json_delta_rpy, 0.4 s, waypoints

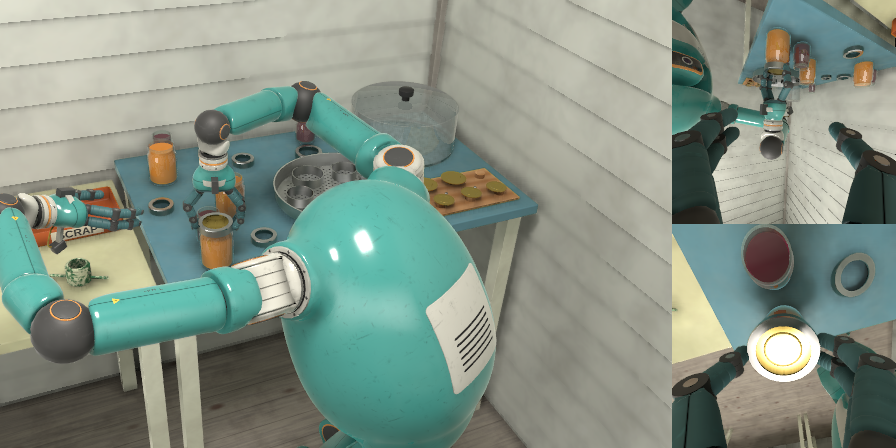R 417 -15 113, 1 0 -100, -71 -71 -1, 70, tips 0 -45 145, 12 43 146, -12 42 146. L 464 212 248, -9 -93 -34, 100 -9 0, 101, tips 0 60 146, 12 -58 147, -12 -58 147. Base. Camera -570 1026 1058, 45 -70 -55, -82 -57 5

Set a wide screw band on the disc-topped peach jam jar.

{"right": {"position": {"x": 0.9, "y": 0.0, "z": -7.3}, "rotation": {"roll": 0.0, "pitch": 0.3, "yaw": -35.2}, "grip": 0.44, "thumb": {"thumb_x": 0.0, "thumb_y": 13.2, "thumb_z": -1.4}, "index": {"index_x": 0.0, "index_y": -11.7, "index_z": -0.8}, "middle": {"middle_x": 0.0, "middle_y": -10.5, "middle_z": -0.6}}, "left": {"position": {"x": 0.6, "y": 0.1, "z": -0.4}, "thumb": {"thumb_x": 0.0, "thumb_y": 0.0, "thumb_z": -0.1}, "index": {"index_x": 0.0, "index_y": 0.3, "index_z": -0.5}, "middle": {"middle_x": 0.0, "middle_y": 0.3, "middle_z": -0.5}}, "base": {"forward": 0.0, "left": -0.1, "turn_left": 0.0}}
